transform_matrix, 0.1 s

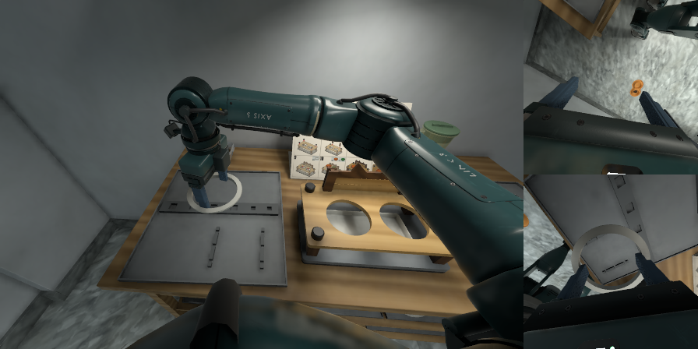R 437 45 207, 0 -1 -100, 90 -44 1, 85. L 239 411 276, 1 0 -100, -98 -18 -1, 110. Base. Head -10 42. Camera 112 -13 534, 73 -12 -67, -17 -99 0
right matrix: 0.442 0.897 0.003 0.437 0.897 -0.441 -0.006 0.045 -0.004 0.005 -1.000 0.207; gripper: 0.085
left matrix: 0.177 -0.984 0.007 0.239 -0.984 -0.177 0.000 0.411 0.001 -0.007 -1.000 0.276; gripper: 0.110
base: 0.000 0.000 0.000
head: -0.166 0.733

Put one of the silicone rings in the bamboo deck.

right matrix: 0.441 0.897 0.003 0.437 0.897 -0.441 -0.006 0.044 -0.004 0.005 -1.000 0.207; gripper: 0.098
left matrix: 0.177 -0.984 0.007 0.239 -0.984 -0.177 0.001 0.411 0.000 -0.007 -1.000 0.276
base: -0.002 -0.008 0.000
